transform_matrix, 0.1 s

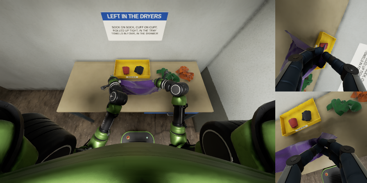R 489 -143 1189, 58 3 -81, -24 -95 -21, 0, tips 0 -5 146, 12 5 147, -12 5 147. L 491 171 1198, 60 22 -77, 72 27 64, 0, tips 0 10 147, 12 -4 147, -12 -7 148. Base. Head 0 63. Camera 95 0 1814, 45 0 -89, 0 -100 0
right matrix: 0.774 -0.244 0.584 0.489 -0.319 -0.947 0.027 -0.143 0.547 -0.207 -0.811 1.189; gripper: 0.000; thumb: 0.000 -0.005 0.146; index: 0.012 0.005 0.147; middle: -0.012 0.005 0.147
left matrix: -0.352 0.716 0.603 0.491 0.936 0.271 0.224 0.171 -0.003 0.643 -0.766 1.198; gripper: 0.000; thumb: 0.000 0.010 0.147; index: 0.012 -0.004 0.147; middle: -0.012 -0.007 0.148
base: 0.000 0.000 0.000
head: 0.000 1.100

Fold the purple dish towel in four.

right matrix: 0.773 -0.221 0.595 0.487 -0.300 -0.953 0.035 -0.143 0.560 -0.205 -0.803 1.202; thumb: 0.000 0.020 0.131; index: 0.012 -0.015 0.137; middle: -0.012 -0.015 0.137
left matrix: -0.346 0.715 0.607 0.488 0.938 0.265 0.222 0.172 -0.002 0.646 -0.763 1.202; thumb: 0.000 -0.017 0.131; index: 0.012 0.016 0.136; middle: -0.012 0.016 0.136
head: 0.001 1.099
